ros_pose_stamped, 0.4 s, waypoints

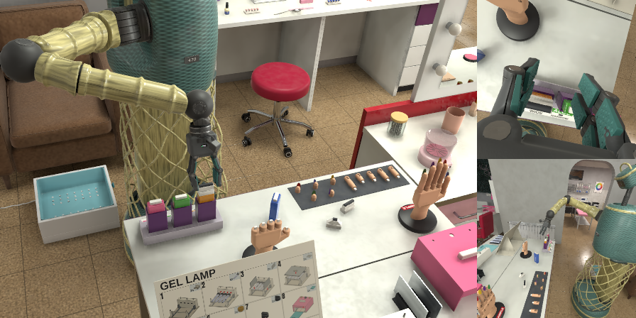R 735 -207 236, 36 -7 -93, -18 -98 0, 57. Camera 1765 -725 1258, -66 40 -63, 49 87 5
pose: {position: {x: 0.7349, y: -0.2067, z: 0.2364}, orientation: {x: 0.979, y: -0.089, z: 0.185, w: 0.017}}
gripper: {position: 0.0566}

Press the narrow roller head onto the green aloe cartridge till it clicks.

pose: {position: {x: 0.7720, y: -0.1043, z: 0.2296}, orientation: {x: 0.974, y: -0.103, z: 0.199, w: 0.019}}
gripper: {position: 0.0676}
